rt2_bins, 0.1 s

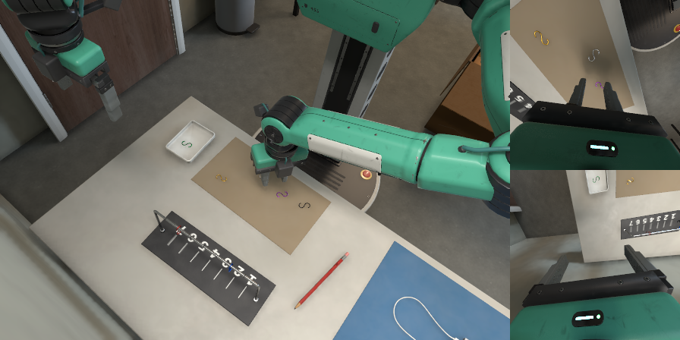R 649 -244 306, 0 0 -100, 0 100 0, 110. L 461 41 54, 0 0 -100, -76 65 -1, 35. Camera 873 218 798, -46 -26 -85, -56 83 5

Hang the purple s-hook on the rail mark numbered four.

0 128 128 128 128 128 128 0 128 132 122 130 129 123 173
